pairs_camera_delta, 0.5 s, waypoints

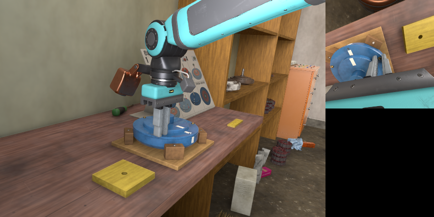R -5 56 648, -7 96 26, -63 16 -76, 13. Camera 297, 7 -96 -26

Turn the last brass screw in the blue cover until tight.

position x=+1 y=+0 z=+1 rotation rx=+4.9 ry=-72.6 rz=-19.3
